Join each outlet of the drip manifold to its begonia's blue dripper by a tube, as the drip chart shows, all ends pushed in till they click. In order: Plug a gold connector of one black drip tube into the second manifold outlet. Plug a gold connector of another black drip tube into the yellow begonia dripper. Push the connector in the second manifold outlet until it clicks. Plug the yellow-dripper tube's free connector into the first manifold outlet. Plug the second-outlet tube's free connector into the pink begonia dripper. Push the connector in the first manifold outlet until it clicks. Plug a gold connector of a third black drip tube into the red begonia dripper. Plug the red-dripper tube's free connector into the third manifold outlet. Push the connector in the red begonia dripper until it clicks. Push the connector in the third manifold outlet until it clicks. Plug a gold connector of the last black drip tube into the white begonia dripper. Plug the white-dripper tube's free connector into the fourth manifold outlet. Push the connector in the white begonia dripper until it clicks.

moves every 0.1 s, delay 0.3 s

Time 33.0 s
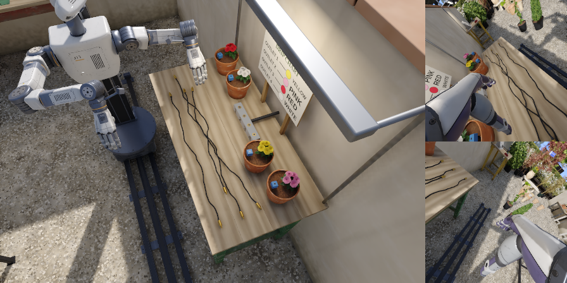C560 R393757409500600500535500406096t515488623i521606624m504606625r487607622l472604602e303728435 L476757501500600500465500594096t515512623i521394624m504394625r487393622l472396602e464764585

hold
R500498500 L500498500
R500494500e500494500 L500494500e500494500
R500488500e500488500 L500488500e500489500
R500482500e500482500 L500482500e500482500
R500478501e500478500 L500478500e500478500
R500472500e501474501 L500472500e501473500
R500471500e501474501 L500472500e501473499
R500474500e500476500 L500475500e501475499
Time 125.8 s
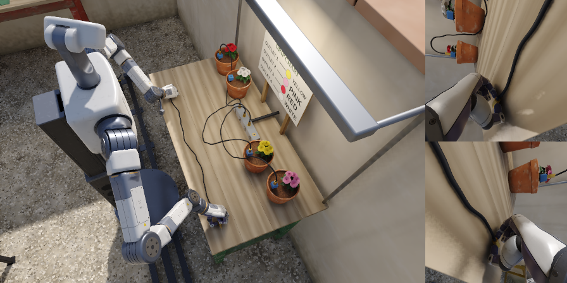C560 R510822330522580444593499537007t517527606i519556608m506543574r490540566l478540559e444733289 L435822521479580556406500465007t517473606i519446608m506457574r491459566l479461559e369743536

Rt502514495i503488492m500500497r500500497l501500498 Ll501501495
Rt502521491i504483487 Li503514491
Rt502520489i504480485m500500497r500500497l501500497 Lt501488493
Ri505480484m500500497r500500497
Ri505479484m500500497r500500497l500500498
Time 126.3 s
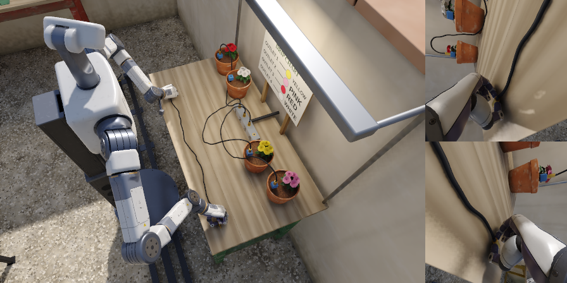C560 R509822330522580444593500537003t518531607i519556608m506543571r490540563l479540557e444733289 L435822521479580556406500465003t518468607i519444608m506457571r490459563l479462555e369743536

Ri504480484m500500497r500500497l500500498
Rm500500497r500500497l500500498
hold
Rm500500497r500501498l500501498
hold
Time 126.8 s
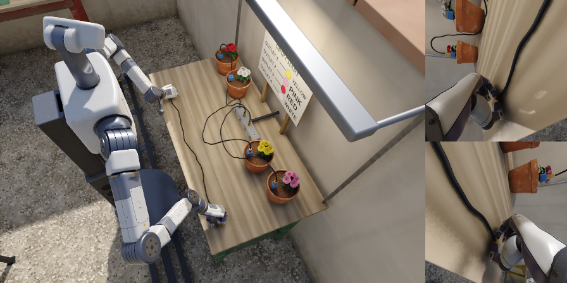C560 R509822330522580444593500537002t518532607i519556609m506543567r490540560l479540554e444732289 L435822521479580556406500465003t518468607i519444608m506457571r490459563l479462554e369743536

hold
Rm500501499r499501499l502498502
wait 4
Rr500500499
hold
hold
hold
R501493499502500497500 L501493501500500497500
R501481501505499493500 L501483501501500493500
R503466507509499487500 L504473501501500487500
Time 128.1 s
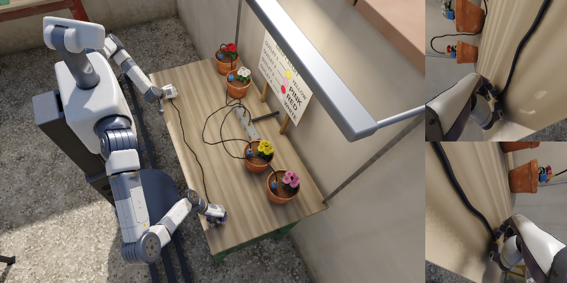C560 R509822330522580444593500537003t518532607i519556609m506544564r490541557l480539554e444732289 L435822521479580556406500465003t518468607i519444608m506457571r490459563l479462554e369743536

R503459516513499484500e503475491 L506470500501501484500
R506454525516500482500 L510471501500501480500
R509453532518500482500 L514473501499501479500
R512453536519501482500 L517475502497501478500
R512453538520501482500 L519475502496501478500
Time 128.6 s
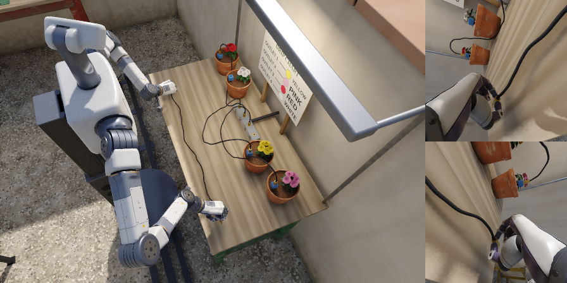C560 R511805337541582460590472535003t519532608i519556609m506544564r490541557l480539554e445723285 L439810521499583556409523466003t518468608i519444608m506457571r490459563l479462554e364738538

R512454540521501483500e490517504 L518475502496500478500
R512454542522502483500e490526508 L518475501495499477500
R514456544522502485500 L519475502494499478500
R516458546523503486500 L521475502493499478500e501496502
R518460547523503488500 L521476503492499479500
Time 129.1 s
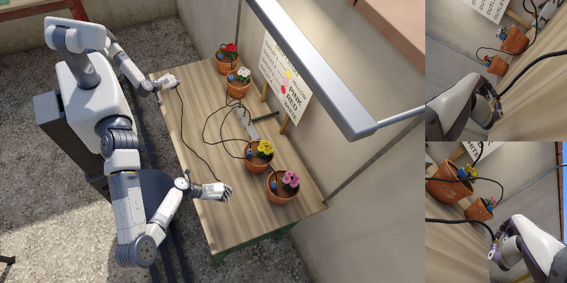C560 R517785354561578484579443520003t519532608i519556609m506544564r490541557l480539554e441727286 L447799521526581552421549464003t518468608i519444608m506457571r490459563l479462554e360735539

R519461549523504489500 L522476502491498479500
R519461549523505490500 L524478503490498480500
R517461549522505492500e512553552 L527480502490497481500
R514460549522505494500e517548558 L530482503489497481500
R512461551522506495500e520544567 L532483502487496481500
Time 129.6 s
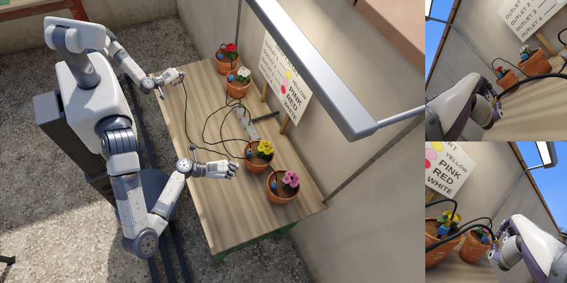C560 R526765378575566507567426490003t519532608i519556609m506544564r490541557l480539554e439752301 L459787522553574542442568454003t518468608i519444608m506457571r490459563l479462554e361734540

R510471555523507496500e518542579 L533483503486496482500
R511482560523507498500e515536586 L534483503485495484500
R513495563522507500500e512527587 L534483503485494485500
R516505563521508502500e510517584 L535482503484494486500
R519520559520508504500e517504566 L536483503483494488500
